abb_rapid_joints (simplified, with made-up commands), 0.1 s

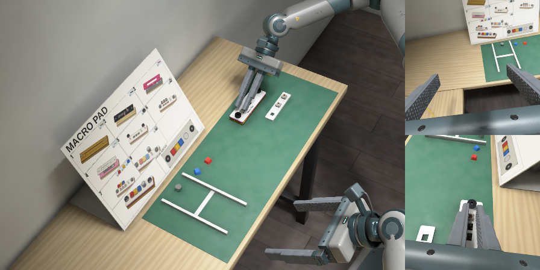R joints 86 91 -95 106 -54 45 -55, 549 -460 45, 47 59 -66, 78 -62 0, 14. L joints 89 50 -45 138 -102 88 48, 536 152 319, 69 -43 -58, -57 -82 -7, 128. Torso joints 564. Base. Camera 721 806 1423, -2 -64 -76, -100 8 -4
T_ROB_R: MoveAbsJ [85.8,90.9,-95.2,106.2,-54.1,45.0,-54.9], v10, fine, tool0;
T_ROB_R: g_MoveTo 14.2;
T_ROB_L: MoveAbsJ [88.8,50.2,-44.9,138.3,-102.1,88.2,47.9], v10, fine, tool0;
T_ROB_L: g_MoveTo 128.0;
Set_torso [564.3];
Set_base [0.0,0.0,0.0];

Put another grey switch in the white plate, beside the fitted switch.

T_ROB_R: MoveAbsJ [86.9,91.9,-93.4,107.0,-55.4,47.8,-52.6], v100, fine, tool0;
T_ROB_L: MoveAbsJ [88.9,50.3,-44.8,138.5,-102.1,88.2,48.1], v20, fine, tool0;
Set_base [-0.2,0.0,0.0];
